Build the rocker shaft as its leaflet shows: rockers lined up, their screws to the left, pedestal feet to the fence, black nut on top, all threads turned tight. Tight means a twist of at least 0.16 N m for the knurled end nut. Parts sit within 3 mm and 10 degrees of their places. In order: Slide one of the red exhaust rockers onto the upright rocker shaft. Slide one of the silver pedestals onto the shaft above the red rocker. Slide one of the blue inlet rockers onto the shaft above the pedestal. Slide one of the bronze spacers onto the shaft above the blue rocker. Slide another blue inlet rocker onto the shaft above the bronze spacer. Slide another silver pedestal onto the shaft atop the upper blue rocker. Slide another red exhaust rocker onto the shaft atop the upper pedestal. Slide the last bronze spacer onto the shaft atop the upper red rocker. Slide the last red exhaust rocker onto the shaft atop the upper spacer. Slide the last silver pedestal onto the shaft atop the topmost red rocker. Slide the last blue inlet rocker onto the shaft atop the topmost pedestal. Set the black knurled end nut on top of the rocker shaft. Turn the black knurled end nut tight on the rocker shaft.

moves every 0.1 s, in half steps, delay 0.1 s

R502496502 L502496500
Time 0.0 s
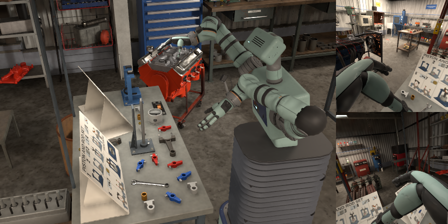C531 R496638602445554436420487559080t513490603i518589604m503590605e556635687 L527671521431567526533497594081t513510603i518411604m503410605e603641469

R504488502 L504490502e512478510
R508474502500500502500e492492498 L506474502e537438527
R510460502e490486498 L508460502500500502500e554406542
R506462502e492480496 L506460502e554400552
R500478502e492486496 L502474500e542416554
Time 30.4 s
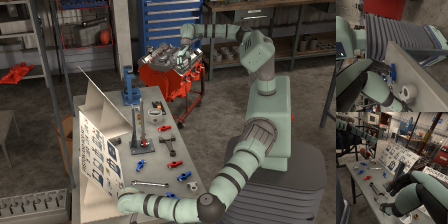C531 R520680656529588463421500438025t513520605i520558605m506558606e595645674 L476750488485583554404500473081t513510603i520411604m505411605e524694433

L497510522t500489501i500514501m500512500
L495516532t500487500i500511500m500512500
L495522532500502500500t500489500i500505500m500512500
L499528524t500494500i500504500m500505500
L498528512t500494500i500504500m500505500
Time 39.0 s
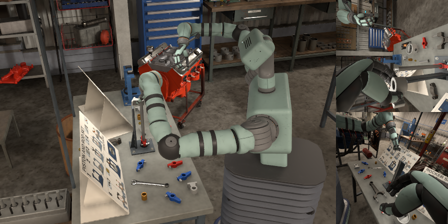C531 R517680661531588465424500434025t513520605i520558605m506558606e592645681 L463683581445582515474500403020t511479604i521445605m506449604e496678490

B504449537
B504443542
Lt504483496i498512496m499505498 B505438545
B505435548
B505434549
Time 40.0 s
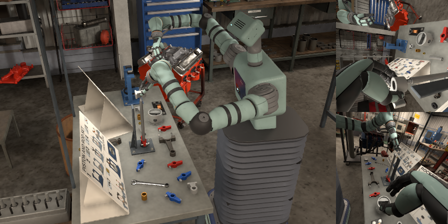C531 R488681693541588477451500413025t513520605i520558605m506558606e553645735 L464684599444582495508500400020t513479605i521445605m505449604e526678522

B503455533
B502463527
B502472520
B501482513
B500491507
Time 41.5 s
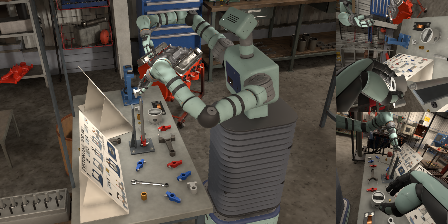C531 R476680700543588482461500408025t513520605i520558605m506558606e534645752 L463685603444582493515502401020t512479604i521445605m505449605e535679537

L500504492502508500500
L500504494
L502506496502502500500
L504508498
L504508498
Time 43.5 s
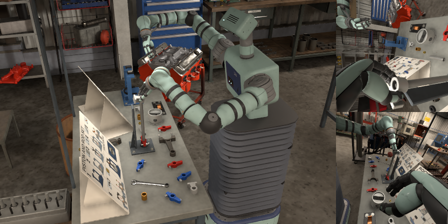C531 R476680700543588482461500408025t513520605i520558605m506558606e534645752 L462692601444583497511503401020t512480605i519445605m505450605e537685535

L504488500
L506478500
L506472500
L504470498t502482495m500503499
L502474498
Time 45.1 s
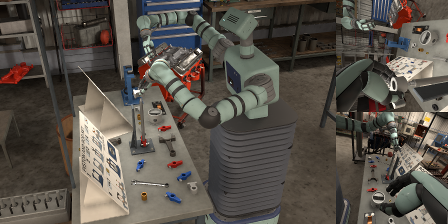C531 R476680700543588482461500408025t513520605i520558605m506558606e534645752 L462684601445584496510502401020t513479605i520445605m505449605e535679536

L502508498498502494500
L502508498
L504508498
L504508498
L504508498
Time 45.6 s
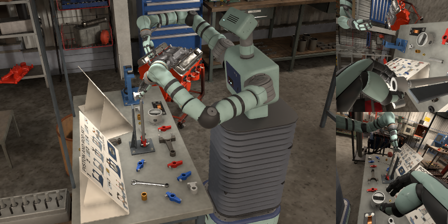C531 R476680700543588482461500408025t513520605i520558605m506558606e534645752 L462687601448585496509501400020t513479605i520445605m505449605e535679536

L504508500
L502508500
L500512498
L500514498
L502492498
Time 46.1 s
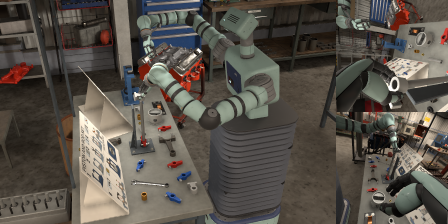C531 R476680700543588482461500408025t513520605i520558605m506558606e534645752 L462690601448585496509501400019t511479605i519445605m505449605e535681536

hold
hold
hold
hold
hold
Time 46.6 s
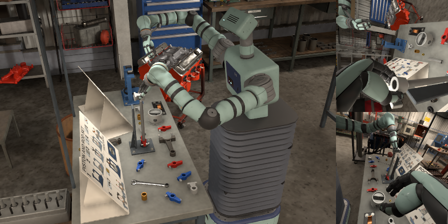C531 R476680700543588482461500408025t513520605i520558605m506558606e534645752 L462689601448585496509501400019t512479605i520445605m505449605e535681536

L504488498
L504480498500502500500
L504478498
L504482498
L502482498
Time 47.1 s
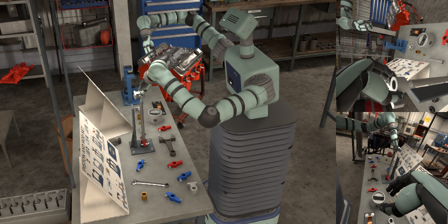C531 R476680700543588482461500408025t513520605i520558605m506558606e534645752 L463686601448585496508501400019t512479605i520445605m505449605e535679537

L502480498500502500500
L502486498
hold
hold
hold
L504502498502500496500
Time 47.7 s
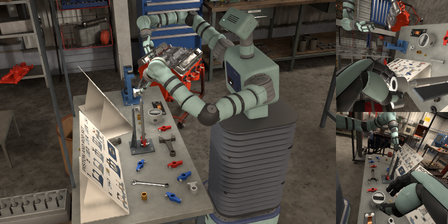C531 R476680700543588482461500408025t513520605i520558605m506558606e534645752 L462683601448586497507501400019t512479605i520445605m505449605e534677537

L504506498502500492500
L502506498502500492500
L502506498502498492500
L502508498
L502508498500500498500
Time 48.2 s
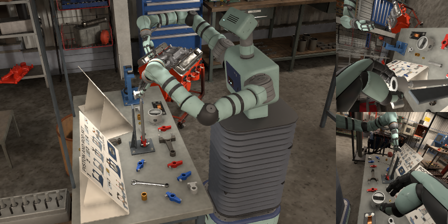C531 R476680700543588482461500408025t513520605i520558605m506558606e534645752 L462686601454589498508502400019t512479605i520445605m505449605e534677538

L504506498
L504506498
L504508498
L504508500
L502510500
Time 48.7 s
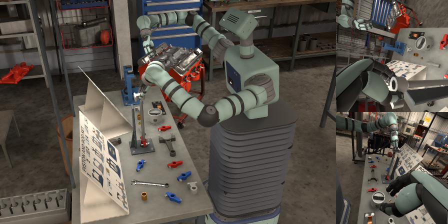C531 R476680700543588482461500408025t513520605i520558605m506558606e534645752 L463689601455589498508502400019t512479605i520445605m505450605e534678538

L502512500
L502496498
hold
hold
hold
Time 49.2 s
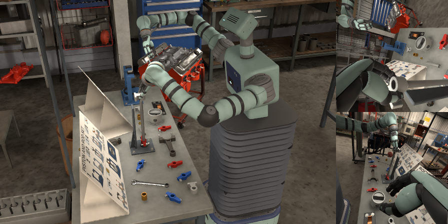C531 R476681700544588482461500408025t513520605i520558605m506558606e534645752 L462689601455589498508501400019t511479604i519446605m505450605e534679538

hold
hold
L502490500
L502484500
L502480498
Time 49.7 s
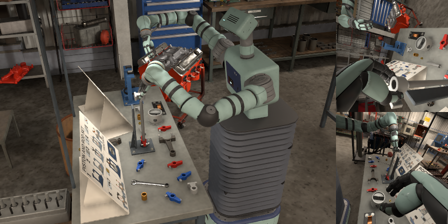C531 R476680700543588482461500408025t513520605i520558605m506558606e534645752 L462688601455589498508501400019t512479604i520446605m505450605e534678538

L504480498
L504480498
L502482500
L500488500
hold
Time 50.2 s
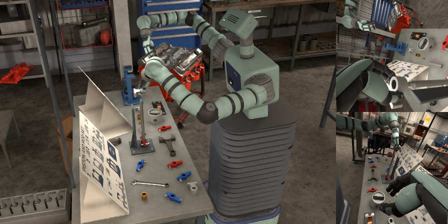C531 R476680700543588482461500408025t513520605i520558605m506558606e534645752 L462684601455589498508501400019t512479604i520446605m505450605e533675539

L504496498
hold
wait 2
L502498500500500498500
L498502500500500494500
L496506502500500490500
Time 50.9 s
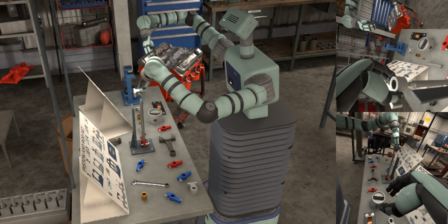C531 R476680700543588482461500408025t513520605i520558605m506558606e534645752 L462684601456590498508501400019t512479604i520446605m505450605e533675539

L498506502500500490500
L498506502500500492500
L496506500498500490500
L500506500
L502506500t505483496i499512496m500502499
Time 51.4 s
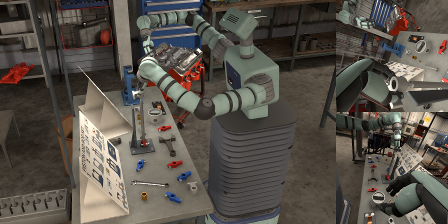C531 R476680700543588482461500408025t513520605i520558605m506558606e534645752 L460687602465594497508499400019t512479604i520446605m505450605e531673543

L504508498
L504508498
L504506498
L504508500
L502508498
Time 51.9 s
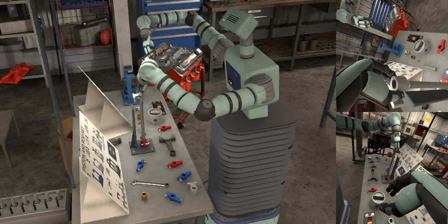C531 R476680700543588482461500408025t513520605i520558605m506558606e534645752 L460690602465594496508499400019t513479605i521446605m505450605e531675542

L502508498
L504508498t502484495
L504506498
L504506498
L504508500
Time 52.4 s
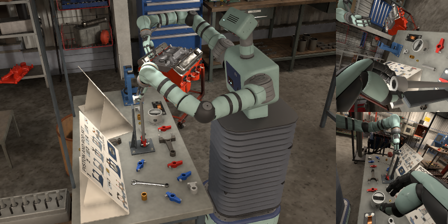C531 R476680700543588482461500408025t513520605i520558605m506558606e534645752 L460693602465594496508499400019t512479604i521446605m505449605e531677542

L504508500
L504508498
L504508498
L504508500
L504508500
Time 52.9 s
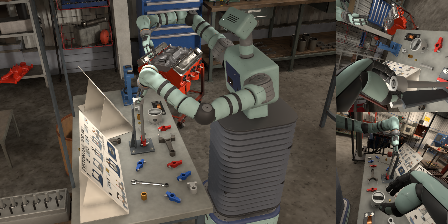C531 R476680700543588482461500408025t513520605i520558605m506558606e534645752 L460696602465594496508499400019t512479604i521446605m505449605e532679542

L504508498
L504508498t505484496
L504506500
L504506500
L504504498
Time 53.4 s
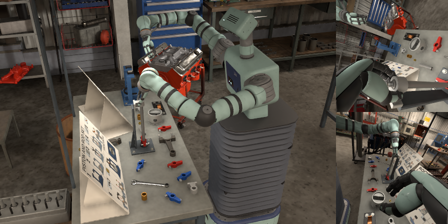C531 R476680700543588482461500408025t513520605i520558605m506558606e534645752 L460699602465594496508499400019t512479604i521446605m505449605e532681541

hold
hold
L504496500498500512500
L506498500495498526500
L508498500493498530500
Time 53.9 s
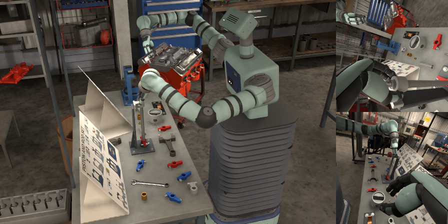C531 R476680700544588482461500408025t513520605i520558605m506558606e534645752 L460700602459591495508498400019t513479605i521446605m505450605e533682540

L508498500493500528500
L506498500497502518500
hold
hold
L504514500
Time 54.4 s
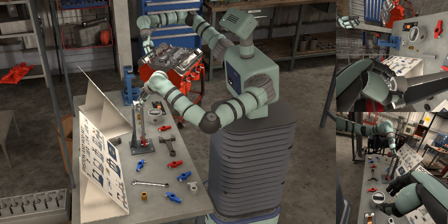C531 R476680700543588482461500408025t513520605i520558605m506558606e534645752 L461700602444583492509496400019t513479605i521446605m505450605e536686536

L504534500
L504552500
L504566500
L504574500
L504574500
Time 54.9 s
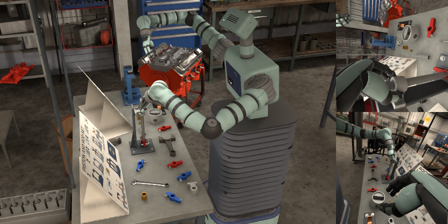C531 R476680700543588482461500408025t513520605i520558605m506558606e534645752 L461714602444583492509496400019t513479605i521446605m505450605e538692536

L504574500
L504576500
L504576500
L504574500
L504568500
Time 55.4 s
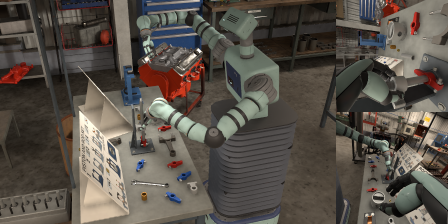C531 R476680700543588482461500408025t513520605i520558605m506558606e534645752 L461735602444583492509496400019t513479605i521446605m505450605e542705537

L504560500
L504546500
L504532500t502487497i498509497m500501500
L504516500t501496499i499503499
Lt500501500i500499500m500499500
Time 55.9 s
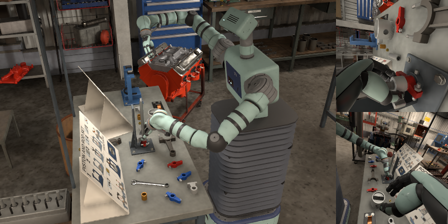C531 R476680700543588482461500408025t513520605i520558605m506558606e534645752 L461749602444583492508496400019t513480605i520446605m505450605e545713540

Lt500501500m500498500
Lt501501500i501498500m500497500
Lt501502500i500497500m500497500
Lt501505500i500494500m500492500
Lt501508499i500492500m500488500
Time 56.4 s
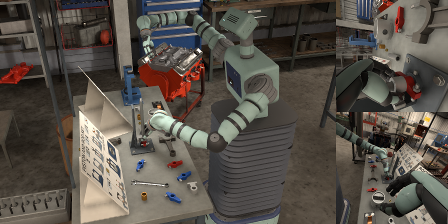C531 R476680700544588482461500408025t513520605i520558605m506558606e534645752 L461749602444583492509496400025t513483605i521443605m505447605e545713540

L502496498t500504499i500494500
Lt500501500
hold
Lt499498500
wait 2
L510476500
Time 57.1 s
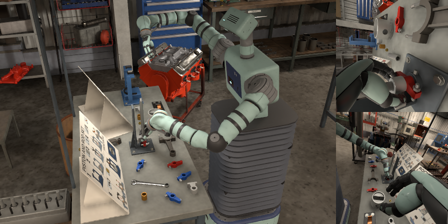C531 R476680700543588482461500408025t513520605i520558605m506558606e534645752 L461749602444583492509496400038t513486604i521436605m505435605e545713540

L520456499500500498500
L534450493502504490500
L545456484503508482500t500503500i499497500m500497500
L547468474505512476500
L547482466505514470500
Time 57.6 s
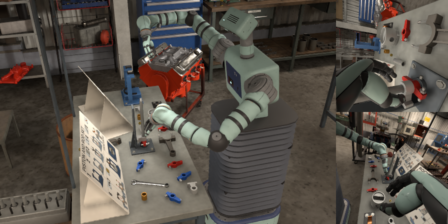C531 R476680700543588482461500408025t513520605i520558605m506558606e534645752 L468740600450586494506497400038t512486604i520435605m505435605e546708535

L545492462505514466500
L542498460505514466500i500499500
L540502458503514466500
L538504458501514466500
L540506458501514466500
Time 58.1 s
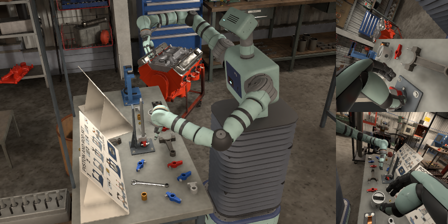C531 R476680700543588482461500408025t513520605i520558605m506558606e534645752 L480739591478597503492501400043t512489604i520433605m505433605e547702529

L538506460501514470500
L523502477499508482500
L508498492500502492500
hold
hold
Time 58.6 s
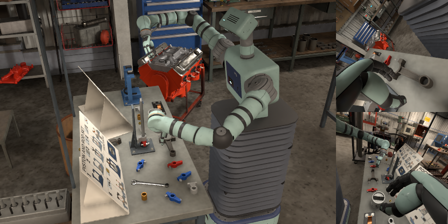C531 R476680700543588482461500408025t513520605i520558605m506558606e534645752 L488740583499600504484504401044t512489604i520433605m505433605e547698527

hold
B505506500
B512515500
B520525500
B527534500
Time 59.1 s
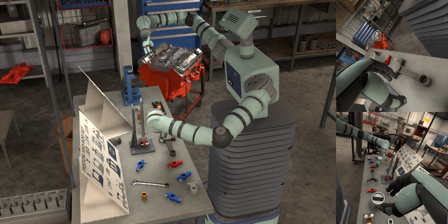C531 R475680698543588481461499408025t513520605i520558605m506558606e532645748 L487740581499600503484503401044t512489604i520433605m505433605e545698524

B533541500
B536545501
B538546501
B537545500
B533541500
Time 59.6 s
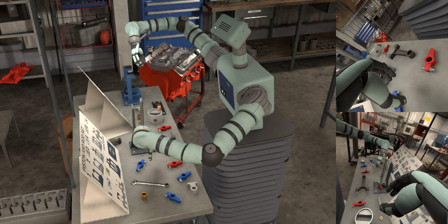C531 R461680670544588482461500408025t513520605i520558605m506558606e518645722 L473741553499600504484504401044t512489604i520433605m505433605e532698498

B528535500
B522527500
B514518501
hold
hold
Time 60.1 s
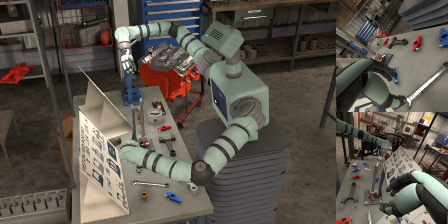C531 R451680649544588482461501408025t513520605i520558605m506558606e509645703 L463741533499600505484504401044t512489604i520433605m505433605e523698478

hold
hold
hold
hold
hold
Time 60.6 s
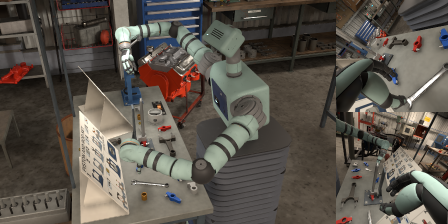C531 R451680650543588482461500408025t513520605i520558605m506558606e508645702 L463740534499600504484504401044t512489604i520433605m505433605e522698478

hold
hold
hold
L510500492500502494500
L519502481499506486500
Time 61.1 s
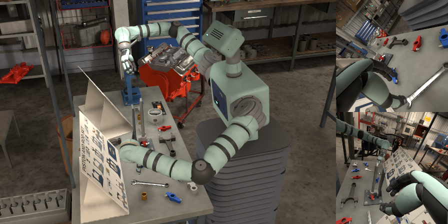C531 R451680650543588482461500408025t513520605i520558605m506558606e508645702 L463740534499600504484504401044t512489604i520433605m505433605e522698478

L527502475499510480500
L535504471497512474500
L537504467497512472500
L539506464497514470500
L541506464495514470500
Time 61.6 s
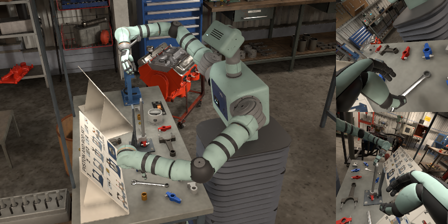C531 R451680650544588482461500408025t513520605i520558605m506558606e508645702 L471742527519598502476506403044t512489604i520433605m505433605e522695477

L541506464493514470500
L539508464493514470500
L539510468493512472500
L535514477493512474500
L531518481493510478500
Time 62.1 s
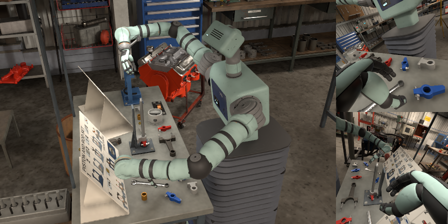C531 R451680650544588482461500408025t513520605i520558605m506558606e508645702 L482745517545589493466510406044t512489604i520433605m505433605e519692478

L524520489493508484500
L520520495496506490500
L512512498
hold
L504498500500500500500
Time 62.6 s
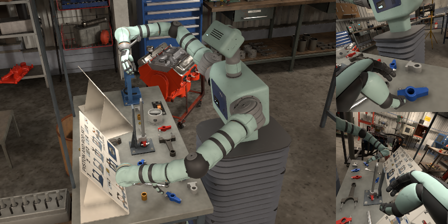C531 R451680650544588482461500408025t513520605i520558605m506558606e508645702 L488750514556581486462510408044t512489604i520433605m505433605e518693481

hold
L504498500
L510502496
L520508491500498500500
L528516489500496500500
L531524487500496500500
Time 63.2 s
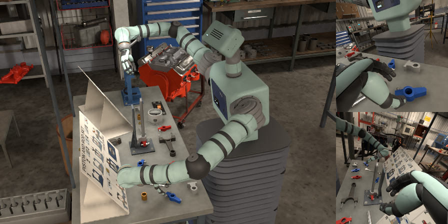C531 R451680650544588482461500408025t513520605i520558605m506558606e508645702 L490751513556581486462510408044t512489604i520433605m505433605e519694479

L526528489
L516528493502498500500
L508524498
L504518500
L502510500
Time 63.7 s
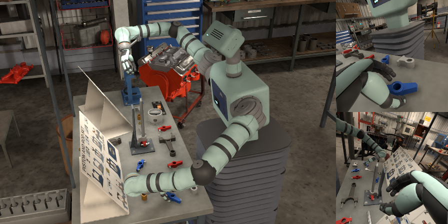C531 R451680650543588482461500408025t513520605i520558605m506558606e508645702 L495759511557581488464511407044t512489604i520433605m505433605e523698477

hold
hold
hold
Lt500495500i500505500m500505500
hold
hold
